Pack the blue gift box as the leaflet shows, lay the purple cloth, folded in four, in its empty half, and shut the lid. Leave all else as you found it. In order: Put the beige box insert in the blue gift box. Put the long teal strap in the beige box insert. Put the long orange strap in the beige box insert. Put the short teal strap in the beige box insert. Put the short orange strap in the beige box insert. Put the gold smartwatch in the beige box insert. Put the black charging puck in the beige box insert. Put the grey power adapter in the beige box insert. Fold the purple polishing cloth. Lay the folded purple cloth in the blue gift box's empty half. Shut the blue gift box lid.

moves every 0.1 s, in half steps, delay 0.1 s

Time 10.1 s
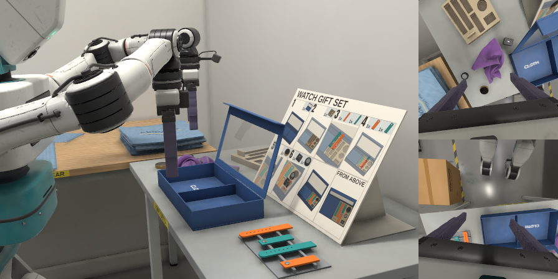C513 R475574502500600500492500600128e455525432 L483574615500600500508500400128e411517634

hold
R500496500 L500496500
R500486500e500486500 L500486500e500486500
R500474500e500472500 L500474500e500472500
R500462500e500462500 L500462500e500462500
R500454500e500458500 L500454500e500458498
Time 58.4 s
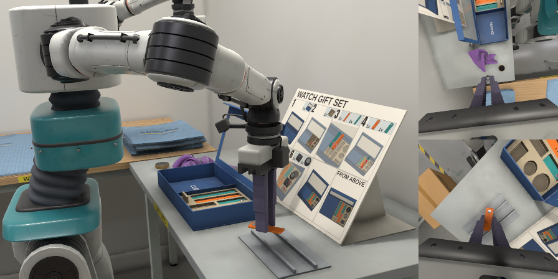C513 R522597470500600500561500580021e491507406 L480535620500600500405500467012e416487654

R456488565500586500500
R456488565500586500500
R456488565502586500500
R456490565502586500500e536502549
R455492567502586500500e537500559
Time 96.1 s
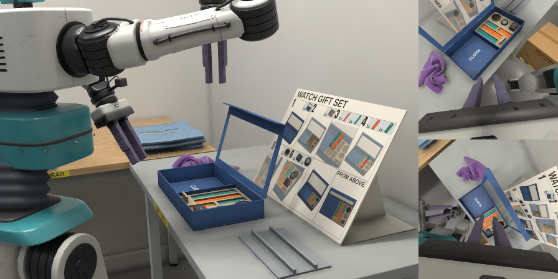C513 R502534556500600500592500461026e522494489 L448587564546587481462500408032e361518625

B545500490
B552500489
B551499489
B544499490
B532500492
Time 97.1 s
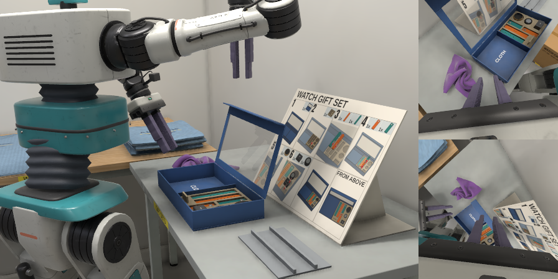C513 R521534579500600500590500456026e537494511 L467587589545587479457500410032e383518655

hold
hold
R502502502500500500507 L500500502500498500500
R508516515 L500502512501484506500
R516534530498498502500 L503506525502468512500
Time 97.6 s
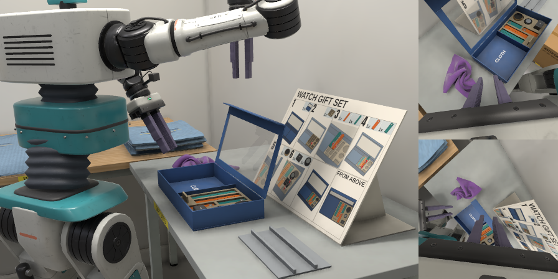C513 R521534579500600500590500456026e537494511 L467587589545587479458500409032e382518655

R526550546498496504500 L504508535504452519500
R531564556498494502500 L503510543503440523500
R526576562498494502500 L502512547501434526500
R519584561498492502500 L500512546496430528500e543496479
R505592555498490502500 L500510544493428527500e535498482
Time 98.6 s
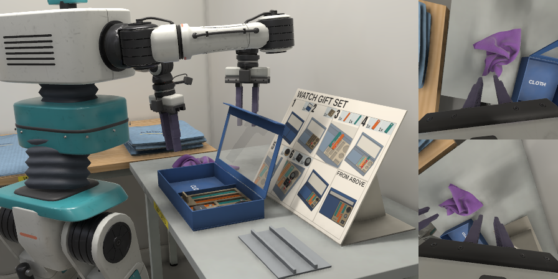C513 R524576604495600492596502471033e537505535 L467592611507600502567497426032e398519648

R470574510500488502500e493524527 L501524508494482503500
R481556506500492502500e496516520 L500526502
R490544503 L500516500
R496532501500498500500
R500514500
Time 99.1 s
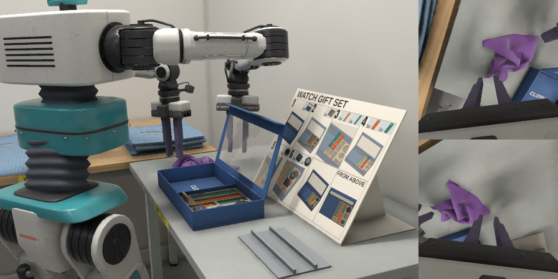C513 R517596606495599490598503481033e536512541 L467598613503600497578496438032e398524647

hold
L500502500
hold
hold
hold
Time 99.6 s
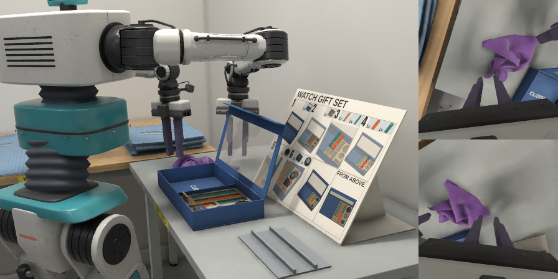C513 R517598606495599490598503481033e536513542 L468598613503600498578496438032e398523647

R500514500 L499514504500498500500
R502530500 L499530508
R502538498 L501538508e499510496
R502540498502500500500 L501538506502500500500
R502534498 L500534502
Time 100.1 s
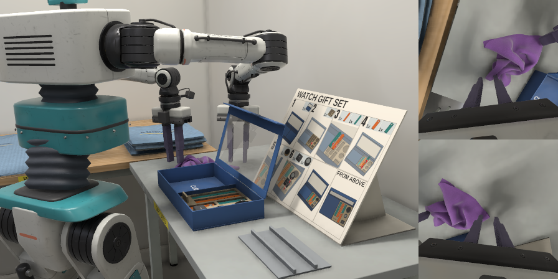C513 R517604606495599490598503481033e535515542 L468604615503600498579497439032e398526646

R500526500 L498526500
R500516502 L500518500
R500512500 L500514500
R500508500
hold
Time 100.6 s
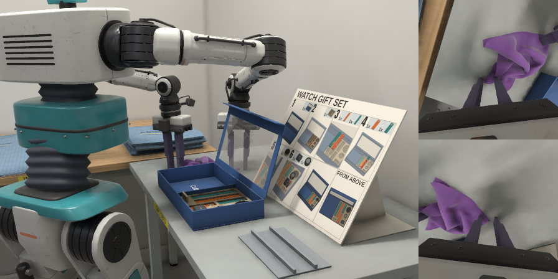C513 R517609606495599491598503481033e535517543 L468609615503600499579497439032e398528645

L500506502
hold
R500506498500500502467 L500506502500500502468
hold
L500506500500500500500
hold
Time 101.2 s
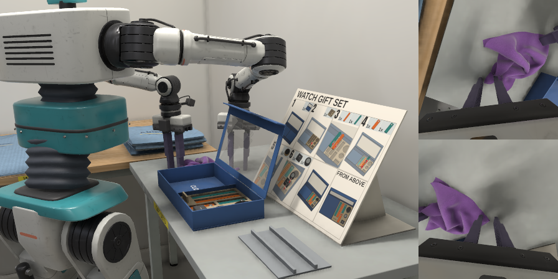C513 R517609606495599491598503481033e535517543 L468609615503600498579497439032e398528645

R498506500
hold
hold
hold
L496506503
R500498500 L489498505
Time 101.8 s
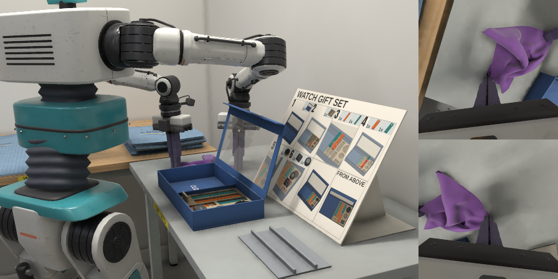C513 R517609606494599491598504481002e535517543 L468609615504600498579496439002e398528645

R500490502 L481490508
R499478508 L475478509
R499472510 L468474510500498502500
R498480512502498498500 L462480511500496502500
R500490514504496497500 L456490515500494502500
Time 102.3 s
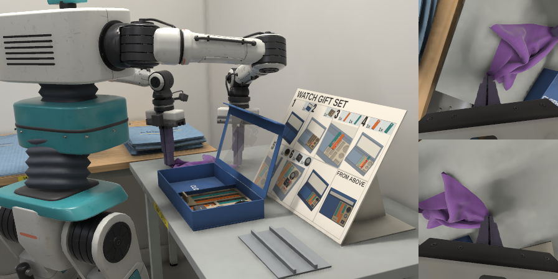C513 R517605608495599491598504481002e535516543 L461605617503600499579497439002e393526649

R500496514504496497500 L454496516500492502500
R500500514504496497500 L452500516502492502500
R500502516506496497500 L452502514502492502500e464492516
R500502516506496497500 L454502514500490502500
R500502514506496499500 L458500515499492504500
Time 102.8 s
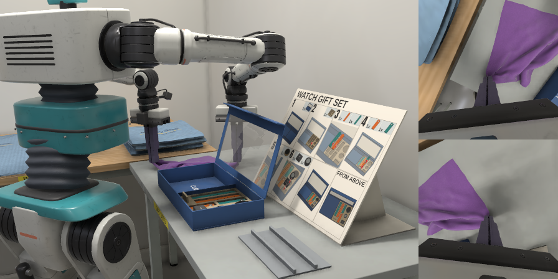C513 R517604612498600496599501485002e535515544 L448604621502600500584498446002e381525654

R498502512504498499500 L464500514499494504500
R501502508504498499500 L473500509502494502500
R501500506502498498500 L477502507
R501500504502498498500 L483502506500496502500
R501500504 L487500504
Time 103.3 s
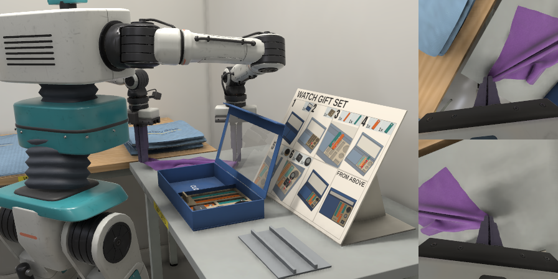C513 R517604615499600499599501488002e534516545 L440604624501600500586500450002e373524657

hold
hold
L498500500
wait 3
R500500500500500498528
hold
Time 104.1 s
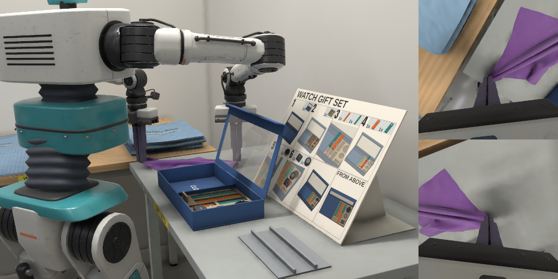C513 R517604615500600500599500488002e534516545 L439604625500600500587500451002e372524657

hold
R502500500500500500500
hold
hold
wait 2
R498488502
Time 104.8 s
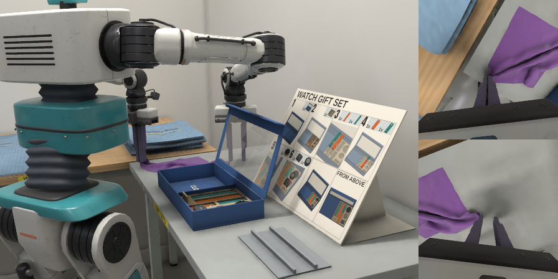C513 R517604615500600500599500488030e534516545 L439604625500600500587500451002e372524657

R496464503500504500500
R479460522500522500500
R452480548498550498500
R431496570498570498500
R421502579498578498500
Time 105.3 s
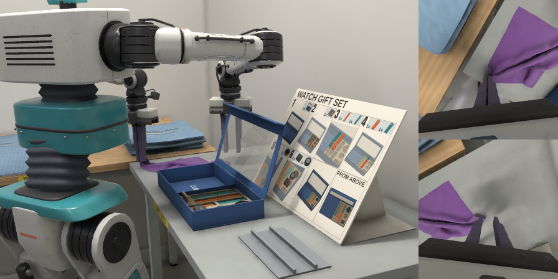C513 R514598619500600500597500475030e533514551 L439604625500600500587500451002e372524657

R421502581498580498500
R423502579500578498500
R433502568500570498500
R447502552500554498500
R461500539500540498500
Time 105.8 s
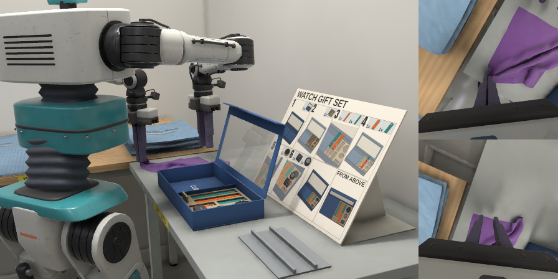C513 R491598642501600497550497413030e516517575 L439604625500600500587500451002e372524657

R470500530500530500500
R481500520502520500500
R493500507
hold
hold
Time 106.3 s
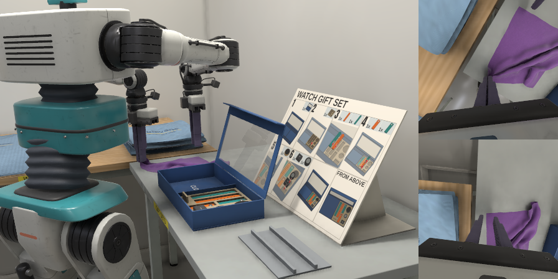C513 R484598649501600497526497404030e508518582 L439604625500600500587500451002e372524657

hold
hold
R498516500
R496530501
R496536501498500500500
R498536500
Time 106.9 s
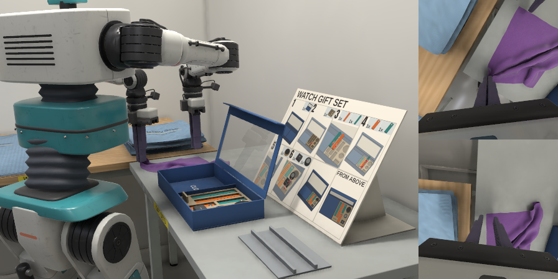C513 R483602649501600497527497404030e508520582 L439604625500600500587500451002e372524657

R498532500
R498524500
R498518500
R500512500
R500508500
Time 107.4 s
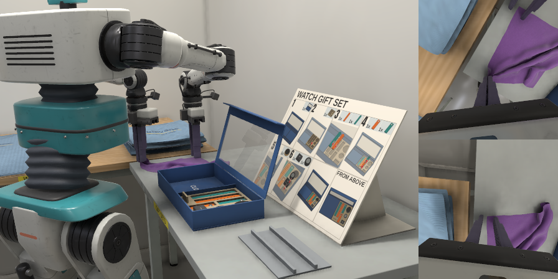C513 R483609649501600496527496404029e505524583 L439604625500600500587500451002e372524657

hold
hold
R500508500500500500471
hold
hold
hold
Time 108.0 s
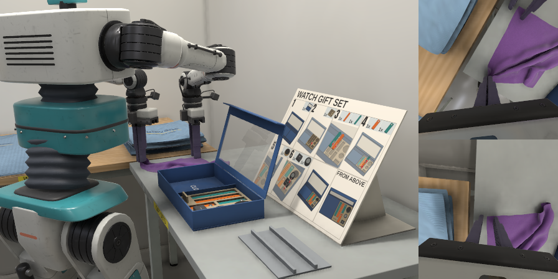C513 R483609649501600497527497404029e506524582 L439604625500600500587500451002e372524657

hold
hold
hold
hold
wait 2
R502492498 L502486502
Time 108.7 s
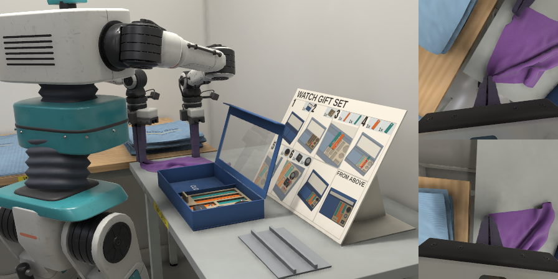C513 R483609649501600497527497404001e505524583 L439604625500600500587500451002e372524657

R504472501 L502468502
R506448503 L504450502
R506430503500498500500 L504438501500504500500
R508414503500494502500 L508422503500512500500e507454505
R509404505500490502500 L509412505500522500500e507444505
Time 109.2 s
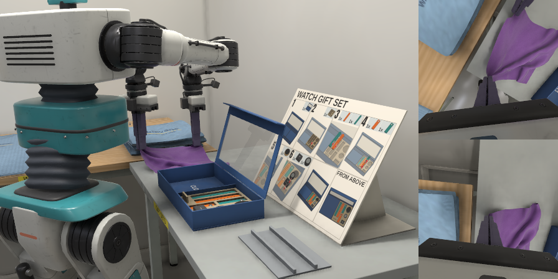C513 R484597650501600497528497404001e508519582 L440592625500600500586500449002e372519658

R511398507500488500500 L511410505500530502500
R511398507502486500500 L511410505502534502500
R513398508502484500500 L513410508500536500500
R513400508502484502500 L513412508500536500500
R511412507502486502500 L509424505500532502500
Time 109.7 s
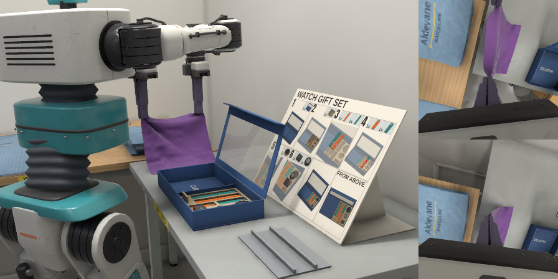C513 R488568652501600499540499409001e510505581 L443566627500600500566500425002e374505658

R509428505500488500500 L508438503500526502500
R505444505500490500500 L508452503500520500500
R505460505502494500500 L506464503500516500500
R504480502 L504482502
R502494500
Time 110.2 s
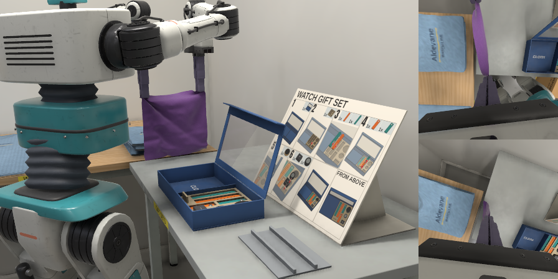C513 R489552653500600500549500413001e509496581 L445551628500600500549500413002e377498657

hold
hold
hold
R500500500500498500500
hold
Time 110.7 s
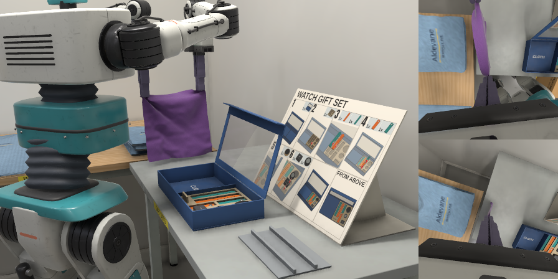C513 R489551653500600500549500413001e509495581 L445551628500600500549500413002e377497657

R502506496 L501504496
R508516487 L505516489
R515528476e527506481 L513528475
R521538464 L523536463
R526542455500500500500 L526542455
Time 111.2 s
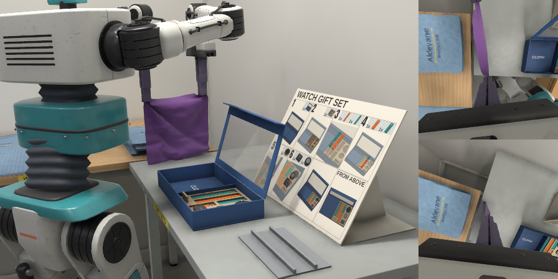C513 R492556649500600500549500413001e512496579 L447556624500600500550500413002e379499657

R528544451 L528544451e540514487
R528544451 L528546451500502498500e540514485
R529546449 L528546451
R529546449 L529546449
R528544451 L529544449
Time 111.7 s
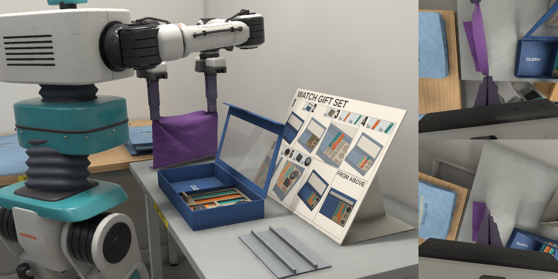C513 R499567637500600501549500413001e524502566 L454567612500600500549500413002e391504652

R528546451 L528544451
R526544451 L528544453
R524540457 L526540457
R520532466 L519532464
R513522475 L513522477
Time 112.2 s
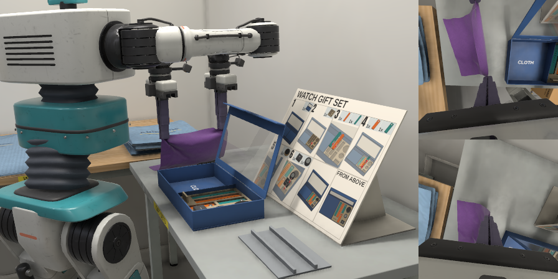C513 R507580622500600500549500413001e532508553 L462580597500600500549500413002e403511645

R505510489 L505510491
hold
L500500500
R500500500
hold
hold
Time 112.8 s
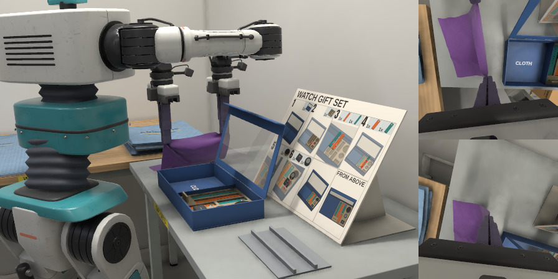C513 R508582620500600500549500413001e533509550 L463582595500600500549500413002e405512643

R492504515498498498500 L492504513498498500500
R482508532494498497500 L484508530494498497500
R474514547493498495500 L476512543493498495500
R471518555493496495500 L472516549493498495500
R471522555493496495500 L472522549491498495500e437512532
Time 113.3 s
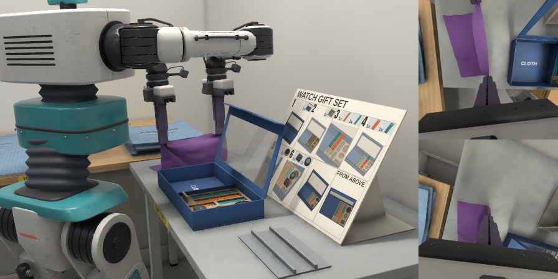C513 R504585628502600495550495414001e529510559 L460585603503600496550495414002e398514648

R471526553493496493500 L474528547491496495500
R471532553493496493500 L476532547493496495500
R471536551493496493500 L474538545492498497500
R474542547495498493500 L477542541493498495500
R478544544495498495500 L479544540493496495500
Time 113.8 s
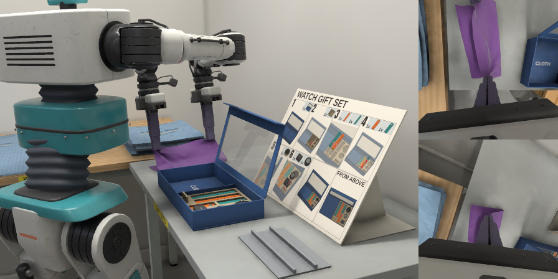C513 R496592641507599487553485416001e513514579 L453592614507599489552487416002e381519655

R481544538495496495500 L482544534495496495500
R484542532497496496500 L486542529495498495500
R489538523499498496500 L489536521
R492530515 L492530513
R497524510 L497524506500500500500
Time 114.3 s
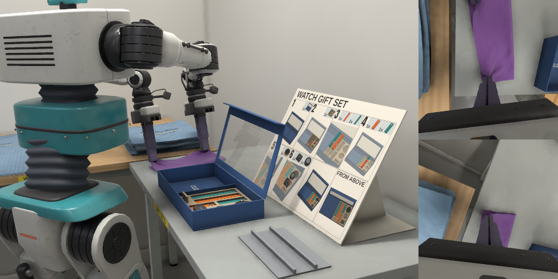C513 R491605651511598482554479418001e494521590 L448605624511598483554480418002e370526657

R499518504 L499518504
R500510502 L498510502
hold
hold
hold
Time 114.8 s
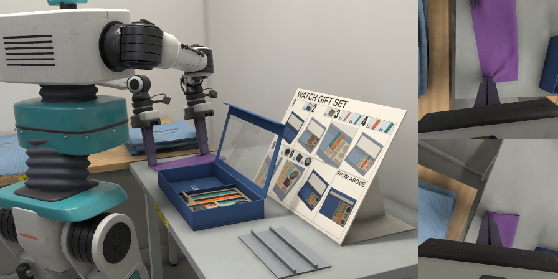C513 R491608652512598483554479418001e490524591 L448608624511598483554480418002e369528656

R500500500500500500511 L500498502500500500510
hold
L500500500
hold
hold
hold
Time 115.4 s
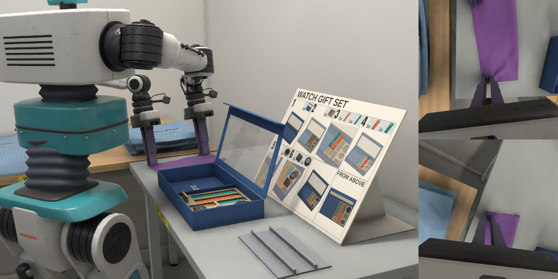C513 R491608652512598483554479418012e490524591 L448608624511598483554480418012e369528656

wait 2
R500478498500498500540 L500480500500500500540
R503458494500494502540 L499458504500506500540e501472506
R511456475499476506540 L500454516504524497540
R518462454499458510540 L499462526511542495540
R520476440502442512528 L504476535513558494540
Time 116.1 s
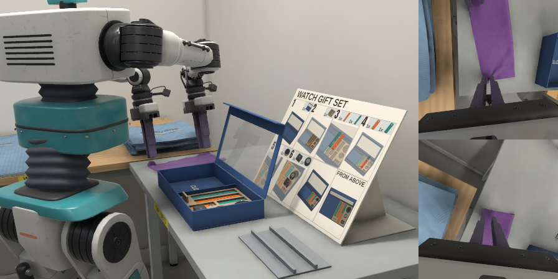C513 R491602651512598484558480421019e498519588 L448602625511598483550480416012e369524658

R519490432504430513500 L513490540515568492521
R511498433506426513500 L525498541515572492500
R498500439508424513500 L536500537513574490500
R486502448511424511500 L547500526512574487500e535492494
R476502455515426510500 L553500515510572487500
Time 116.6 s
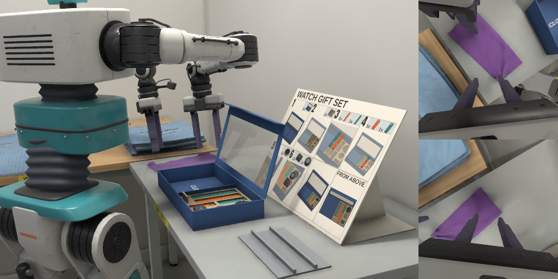C513 R495598633508600497597492476057e522515569 L453598636511599489484491402059e372520657

R465500461517430510500 L554500503505570489500
R455500470517436512500 L555500493501566490500
R456500478515446512500 L546498488499554492500
R462500485513458510500e514500471 L534500486499542494500
R469500490509470507500 L524500487499530494500
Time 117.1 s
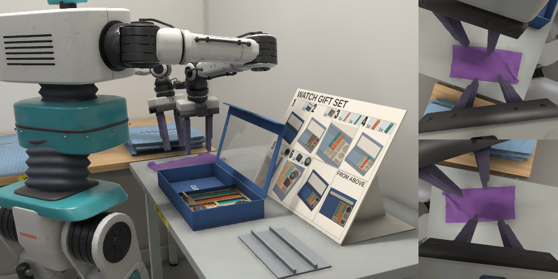C513 R486598624496599513594499534057e531516553 L466598637513598485431498428059e384521654

R477500493507478505500 L518500488499522496500
R486500496503486504500 L511500493500514498500
R496500498
R500500500
hold
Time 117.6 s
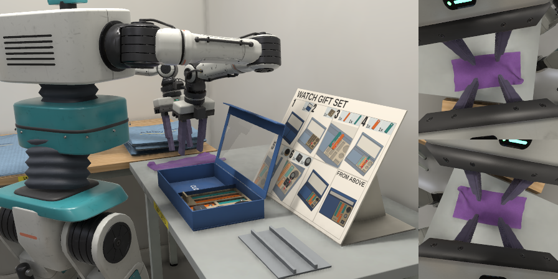C513 R480598621487597519583500555057e533516550 L471598634512598481416500445059e389522652

hold
R499516504500502498500 L499514504
R497532506 L499530506498502500500
R497538506500502500500 L497538506
R497536506500504500500 L499536506e501512496
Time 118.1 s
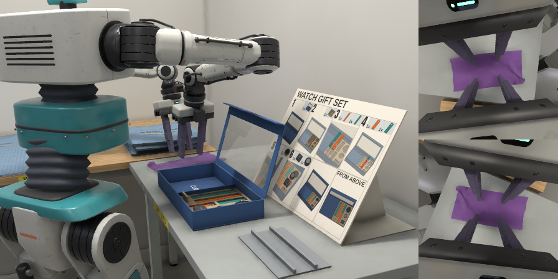C513 R479600622488598519584500555057e532518551 L471600635512598481416500445059e389524651

R499530504 L499530504
R500524502 L500524502
R500516500 L500518500
R500512500 L500512500
hold
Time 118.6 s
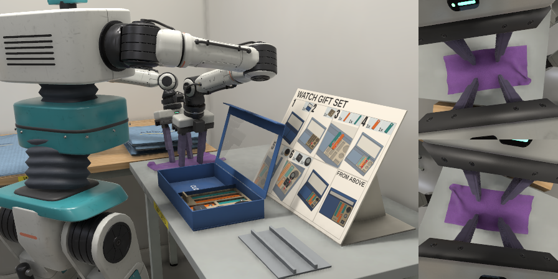C513 R479608623489598519585500553057e530522553 L471608636512597480416500446059e389527650

L500506500500502500500
hold
L500506500500500500500
R500508498500500500490 L500506500500500500490
R500508498500500500490 L500506500500500500490
R500508500500500500490 L500506500500500500490
hold
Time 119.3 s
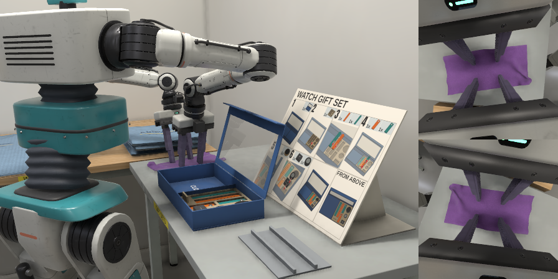C513 R479609623488598519585500553057e530522553 L471609635512597481415500447059e389528650

hold
R500508498500500500490 L500506502500500500490
R500508498500500500490 L500506502500500500490
R502508498500500500490 L500506500500500500490
R502508498500500500490
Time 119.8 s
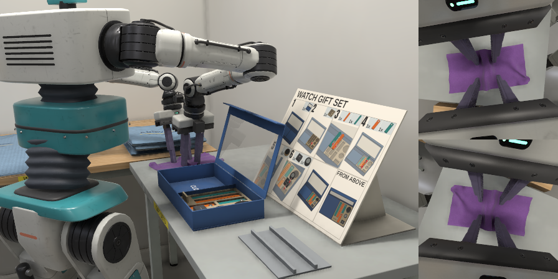C513 R479609623488597519585500553038e530522553 L471609635512597481415500447049e390528650

R500508498500500500490 L500506502500500500490
R500508498498500500490 L498506502500500500490
R500508498498500500491 L498506502500498500490
R500508498500500500491 L500506502500498500490
R502508498500500500495 L500506500500500500490
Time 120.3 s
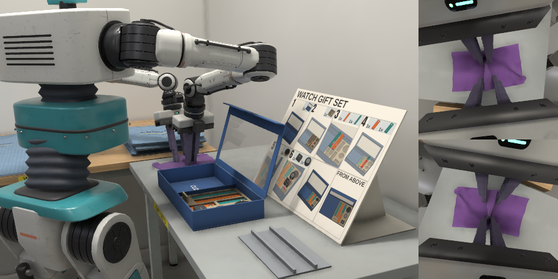C513 R479609623488597519585500553009e530522553 L471609635513597481416500446029e389528650

hold
hold
hold
L498506502500500502490
L498506502500500502491
